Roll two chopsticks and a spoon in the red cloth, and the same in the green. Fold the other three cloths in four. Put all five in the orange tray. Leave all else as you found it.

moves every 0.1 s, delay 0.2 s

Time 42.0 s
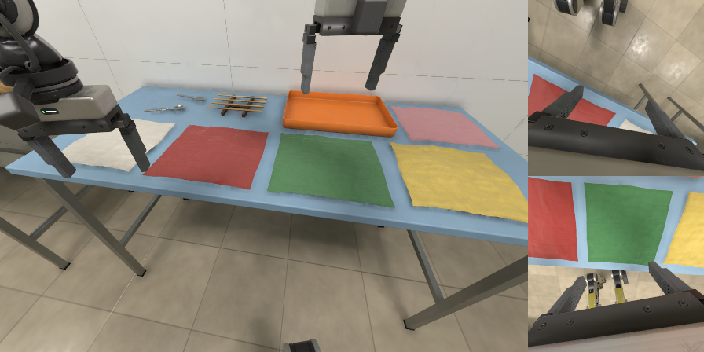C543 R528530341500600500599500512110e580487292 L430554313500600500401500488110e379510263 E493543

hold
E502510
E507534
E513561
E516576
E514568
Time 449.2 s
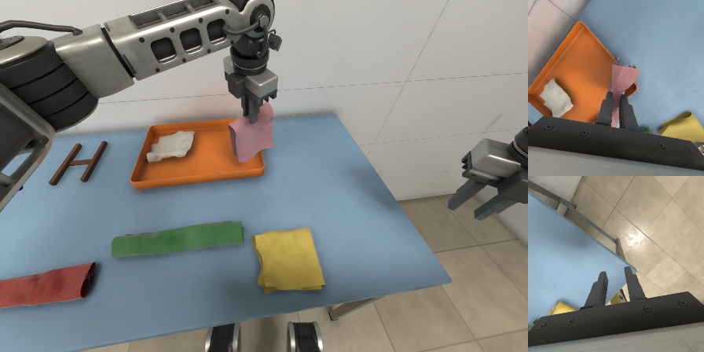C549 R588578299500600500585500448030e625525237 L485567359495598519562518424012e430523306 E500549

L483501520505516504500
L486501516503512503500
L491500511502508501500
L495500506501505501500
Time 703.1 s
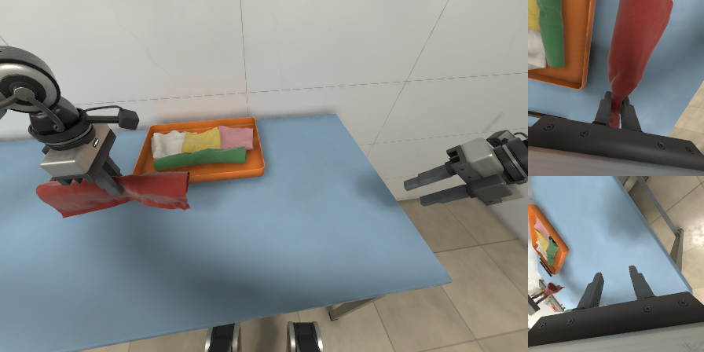C549 R572581311447582519577557472046e625528232 L425578315499600503515503401016e373527266 E500549

L523500519
L521500518
L519499518
L518500517
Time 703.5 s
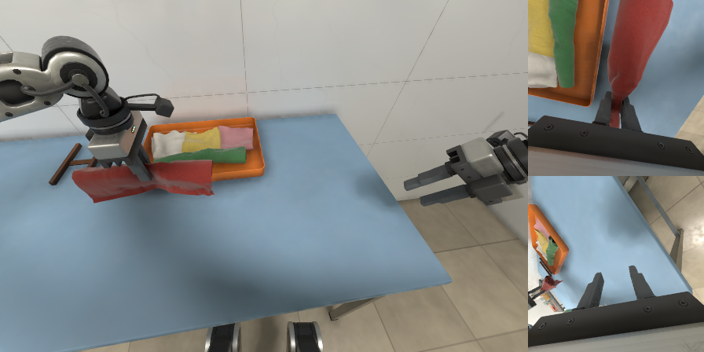C549 R572581311447582519577557472046e625528232 L434578323499600503515503401016e379527275 E500549

L516500516
L515500516
L514500515
L513501515
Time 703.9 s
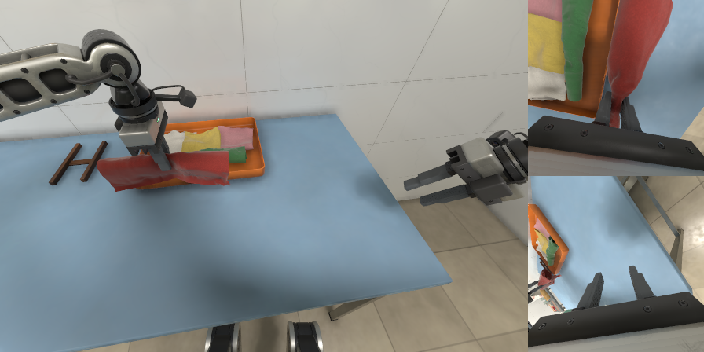C549 R572581311447582519577557472046e625528232 L443578331500600503515503401016e387528285 E500549

L511501514
L508501511
L505500507
hold
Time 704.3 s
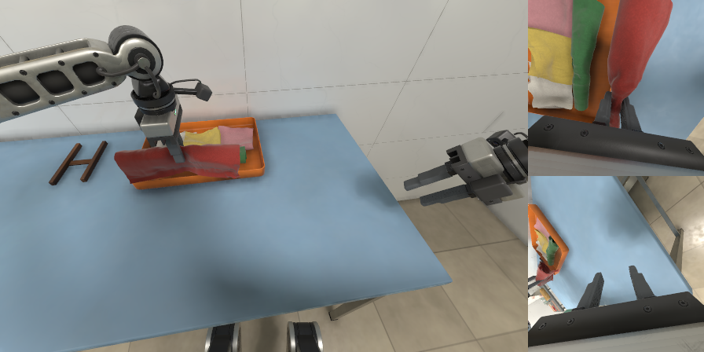C549 R572581311447582519577557472046e625528232 L448579337500600503515503401016e393528290 E500549

hold
L500500500
hold
L500500501
L501499506
L502498512501500500500
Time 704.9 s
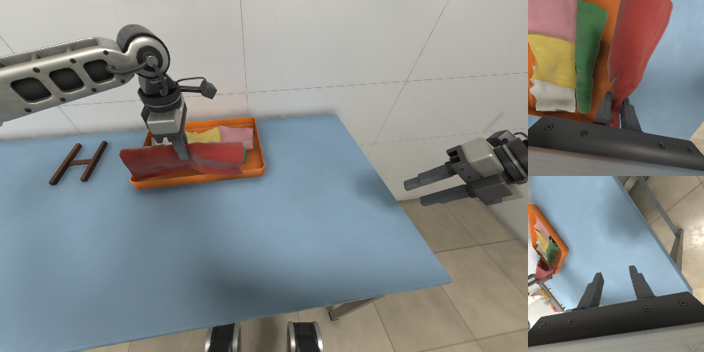C549 R572581311446582519577557472046e625528232 L449579338500600503515503401016e393528290 E500549

L503498518
L503498522502500500500
L503498524
L502498523502500501500
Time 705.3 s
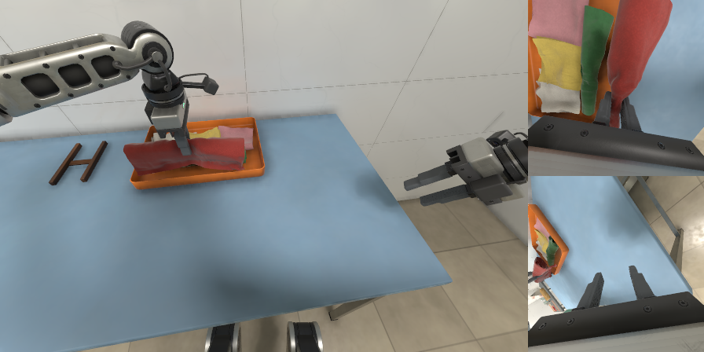C549 R572581311447582519577557472046e625528232 L450578344500600504515504401016e397527293 E500549

L502499521
L501500519
L500502519501500500500
L499503520502500500500
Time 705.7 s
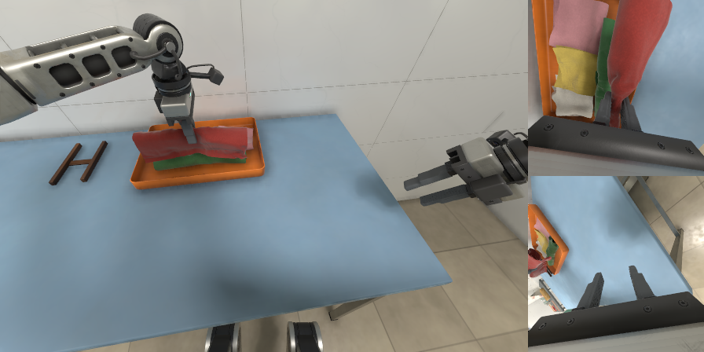C549 R572581311447582519577557472046e625528232 L451578353499600506515506401016e402527296 E500549

L499504518
L500505516
L500506511501500500500
L500507506
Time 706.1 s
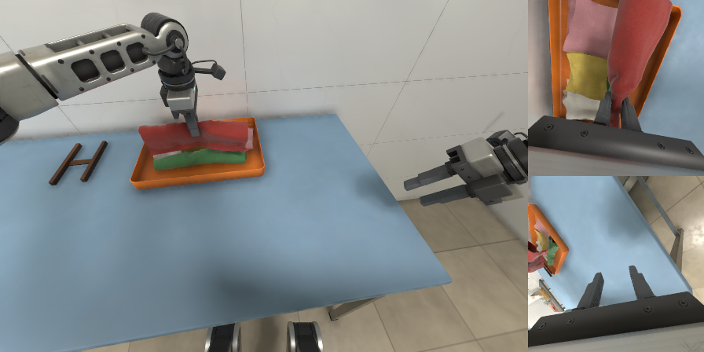C549 R572581311447582519577557472046e625528232 L450579362499600508515508401016e409528300 E500549

L499508502
L500509500
L500508499
L500507497
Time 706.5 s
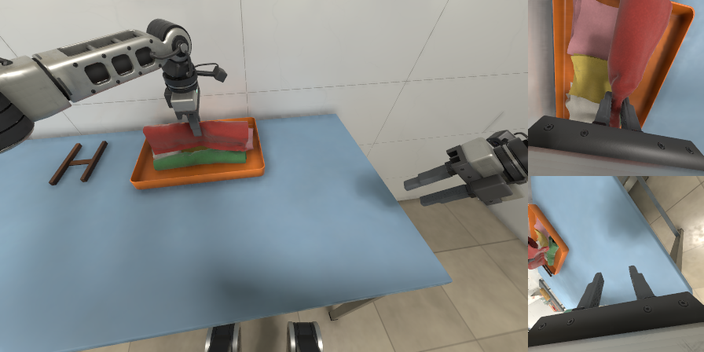C549 R572581311447582519577557472046e625528232 L450582364499600508515508401016e410529300 E500549

L501506493
L502505490
L502504488
L502504488
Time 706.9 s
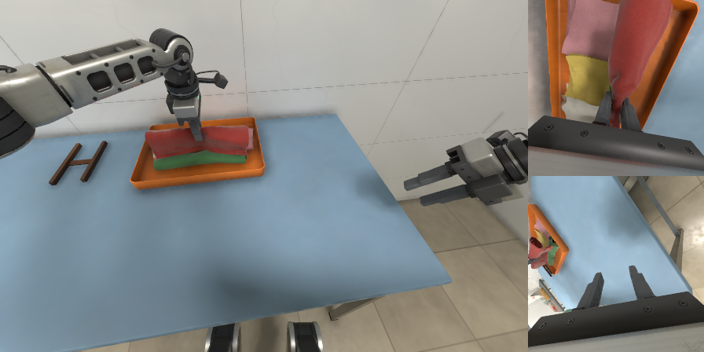C549 R572581311446582519577557472046e625528232 L451585362499600508515508401016e408530299 E500549

L501505489499500500500
L501506491498500500500
L501508492498500500500
L501508492498500500500
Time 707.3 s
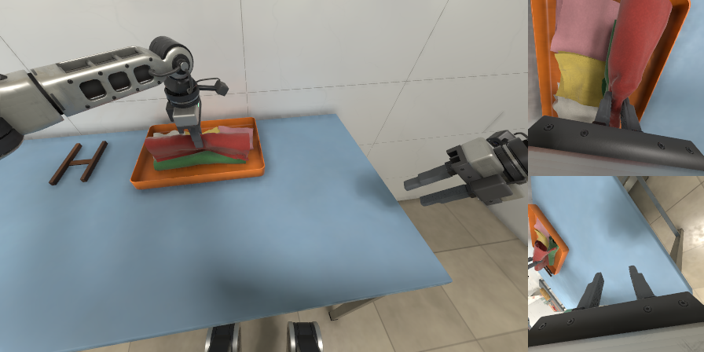C549 R572581311446582519577557472046e625528232 L451587358499600508515508401016e405531298 E500549

L501509492498500499500
L501509493498500499500
L501507495498500500500
L501505497
